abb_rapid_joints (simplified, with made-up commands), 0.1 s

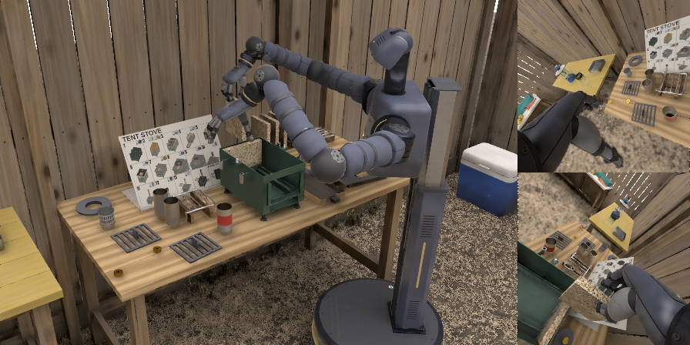R joints 91 50 -65 83 93 -79 -8, 611 -257 1104, 0 0 -100, 76 65 0, 15, tips 16 32 124, 22 62 125, 4 61 125, -13 60 122, -28 59 109. L joints 98 51 -61 97 73 -98 40, 567 273 1174, 0 0 -100, -100 0 0, 96, tips 15 12 123, 21 -106 124, 4 -106 125, -13 -107 122, -28 -104 102. Torso joints 651. Base. Camera 383 1766 1836, 6 -89 -46, -100 -7 1
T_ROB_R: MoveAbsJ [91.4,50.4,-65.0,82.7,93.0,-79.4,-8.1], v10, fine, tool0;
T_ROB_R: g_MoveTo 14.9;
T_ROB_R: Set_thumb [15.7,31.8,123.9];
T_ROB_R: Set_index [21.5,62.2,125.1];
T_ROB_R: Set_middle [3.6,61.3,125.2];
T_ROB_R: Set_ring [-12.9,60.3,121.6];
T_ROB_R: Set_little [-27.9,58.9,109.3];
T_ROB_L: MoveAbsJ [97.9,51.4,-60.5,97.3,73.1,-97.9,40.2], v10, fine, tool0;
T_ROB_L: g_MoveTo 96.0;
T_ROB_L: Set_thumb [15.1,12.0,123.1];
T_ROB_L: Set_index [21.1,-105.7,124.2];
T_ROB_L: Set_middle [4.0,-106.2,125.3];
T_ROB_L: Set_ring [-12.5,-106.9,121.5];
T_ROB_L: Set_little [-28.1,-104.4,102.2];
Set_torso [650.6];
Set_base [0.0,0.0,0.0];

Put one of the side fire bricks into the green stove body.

T_ROB_R: MoveAbsJ [92.1,46.5,-65.9,87.3,90.4,-78.6,0.0], v400, fine, tool0;
T_ROB_R: g_MoveTo 0.4;
T_ROB_R: Set_thumb [13.8,49.8,118.0];
T_ROB_R: Set_index [21.1,53.6,122.4];
T_ROB_R: Set_middle [3.9,56.2,123.2];
T_ROB_R: Set_ring [-12.6,57.7,120.6];
T_ROB_R: Set_little [-27.9,58.8,109.3];
T_ROB_L: MoveAbsJ [98.0,51.5,-60.5,97.4,73.2,-97.9,40.2], v10, fine, tool0;
